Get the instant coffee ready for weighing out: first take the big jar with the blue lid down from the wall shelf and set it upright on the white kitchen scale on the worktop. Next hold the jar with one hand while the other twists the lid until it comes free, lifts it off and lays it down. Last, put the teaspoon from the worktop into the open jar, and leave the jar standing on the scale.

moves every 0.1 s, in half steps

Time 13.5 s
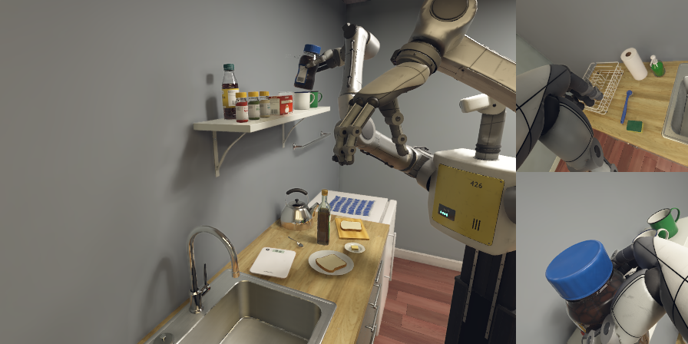C516 R555477561405530511512499599070t511507634i525592635m506593635r489589632e583535489 L551526374500600500595500531104t509510633i525388635m506387635r489387631e643527357

R543500457500496508500t500532496
R523500478499498504500t500532496
R509500495501498502500t500532496
Rt500532496
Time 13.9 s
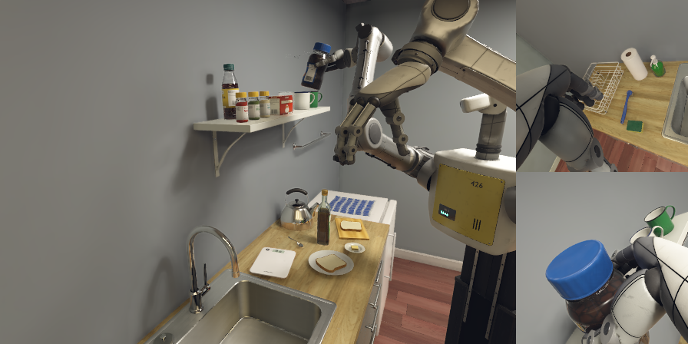C516 R560477555404526510510500600070t511507634i525592635m506593635r489589632e585536484 L551526374500600500595500531104t509510633i525388635m506387635r489387631e643527357

Rt500532496
Rt500532496
Rt500532496
Rt500532496
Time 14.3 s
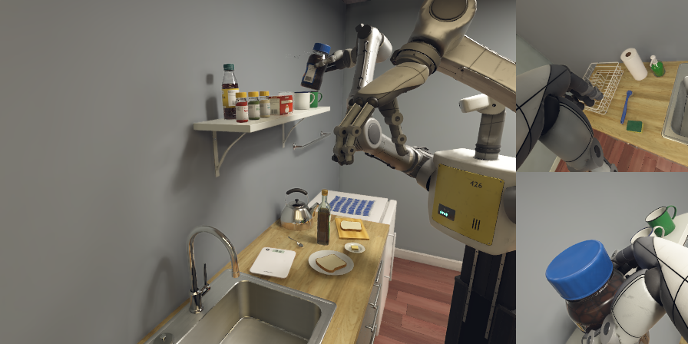C516 R560477555404526509510500600070t511507634i525592635m506593635r489589632e585536484 L551526375500600500595500531104t509510633i525388635m506387635r489387631e643527357

R505496503t500532496
Rt500532496
Rt500532496
Rt499532496
R505498503t499532496
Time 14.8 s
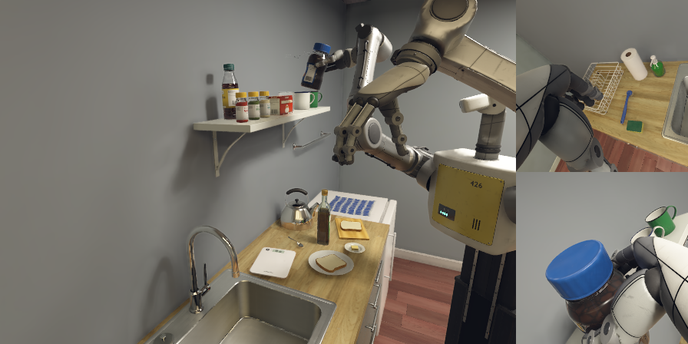C516 R560477555404526509510500600070t511507634i525592635m506593635r489589632e585536484 L551526375500600500595500531104t509510633i525388635m506387635r489387631e643527357

R504514499t499532496r501494499
R500544494t499532496
R496572487499500503500t499532496
R495590483t499533496
